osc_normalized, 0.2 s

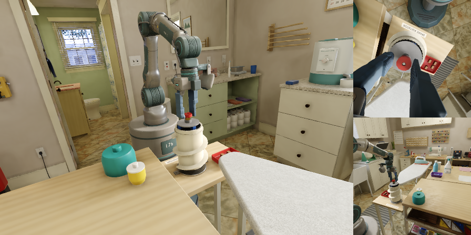R 481 -125 253, 0 0 -100, 13 99 0, 44. Camera 947 -611 481, -71 62 -34, 68 73 -9

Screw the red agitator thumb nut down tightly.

[-0.054, -0.005, -0.001, 0.000, -0.009, 0.704, 0.03]
